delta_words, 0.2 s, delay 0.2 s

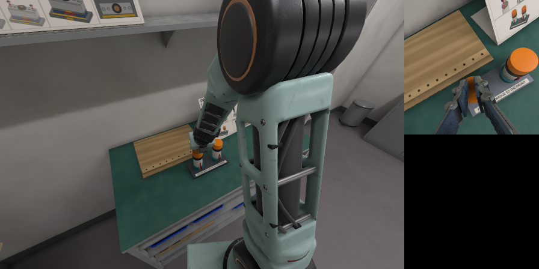R -22 561 498, -12 86 50, 98 1 22, 14. Base. Camera 735, 0 69 72, 100 0 0

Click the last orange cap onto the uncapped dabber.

R right 1 up 36 near 7 open 40
